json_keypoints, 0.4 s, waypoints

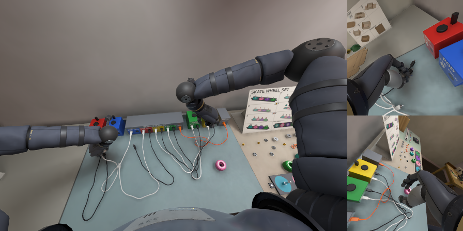R 440 -200 232, 5 -2 -100, -23 -97 0, 25, tips 15 27 125, 24 67 125, 6 67 125, -10 41 66, -22 40 59. L 445 337 64, 15 0 -99, 9 -100 2, 0, tips 14 -41 123, 22 -49 123, 7 -61 126, -10 -43 56, -22 -42 51. Base. Head -7 50. Camera 127 -9 681, 64 -8 -77, -12 -99 0
{"right": {"points": [433.5, -197.6, 351.6, 445.1, -177.5, 231.7, 434.8, -221.6, 231.8], "thumb": [14.9, 26.5, 124.5], "index": [23.8, 66.5, 125.3], "middle": [6.5, 67.1, 124.9], "ring": [-9.8, 40.6, 65.9], "little": [-21.8, 39.5, 59.3]}, "left": {"points": [427.2, 337.4, 183.1, 445.6, 327.2, 64.6, 443.7, 347.1, 64.2], "thumb": [13.6, -40.6, 123.0], "index": [22.1, -49.2, 123.4], "middle": [6.8, -61.4, 126.4], "ring": [-9.9, -43.3, 55.9], "little": [-21.7, -41.6, 50.9]}, "base": [0.0, 0.0, 0.000], "head": [-0.121, 0.871]}

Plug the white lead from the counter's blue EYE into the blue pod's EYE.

{"right": {"points": [433.3, -197.3, 352.1, 444.5, -178.1, 232.0, 434.2, -222.2, 232.5], "thumb": [14.8, 26.7, 124.5], "index": [23.8, 67.3, 125.1], "ring": [-9.9, 40.6, 65.5], "little": [-21.6, 39.5, 59.3]}, "left": {"points": [450.8, 326.6, 178.3, 469.2, 316.4, 59.7, 467.3, 336.3, 59.4], "thumb": [12.1, -52.5, 118.0], "index": [21.6, -47.2, 122.6], "middle": [6.0, -50.5, 121.5], "ring": [-10.1, -43.2, 55.6], "little": [-21.0, -40.8, 51.6]}, "base": [0.3, 0.0, -0.001]}
